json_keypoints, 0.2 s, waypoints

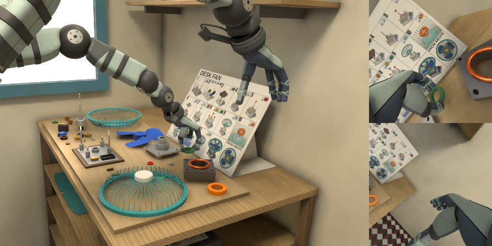R 620 -262 311, 0 0 -100, 100 0 0, 81, tips 13 -10 103, 18 89 104, 3 90 105, -11 90 102. L 697 114 55, 0 0 -100, -100 0 0, 33, tips 13 -16 104, 20 -61 105, 5 -62 105, -9 -34 51. Base. Camera 122 -782 469, 50 81 -30, 86 -52 4
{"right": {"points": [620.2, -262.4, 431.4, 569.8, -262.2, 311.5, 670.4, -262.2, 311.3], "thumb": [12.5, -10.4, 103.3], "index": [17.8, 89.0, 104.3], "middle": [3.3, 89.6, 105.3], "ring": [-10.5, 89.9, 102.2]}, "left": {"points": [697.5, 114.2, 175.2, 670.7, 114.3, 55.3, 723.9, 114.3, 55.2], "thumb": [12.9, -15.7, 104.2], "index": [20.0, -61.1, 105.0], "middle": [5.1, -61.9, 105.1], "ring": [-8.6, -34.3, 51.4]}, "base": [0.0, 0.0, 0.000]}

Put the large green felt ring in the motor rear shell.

{"right": {"points": [620.4, -262.3, 431.1, 570.0, -262.2, 311.1, 670.6, -262.1, 311.1]}, "left": {"points": [691.1, 123.2, 189.7, 666.5, 123.3, 69.7, 715.4, 123.2, 69.7], "thumb": [13.1, -18.4, 103.6], "index": [19.8, -60.2, 104.6], "middle": [5.2, -62.1, 105.3], "ring": [-8.6, -34.3, 51.3]}, "base": [-0.2, 0.0, 0.001]}
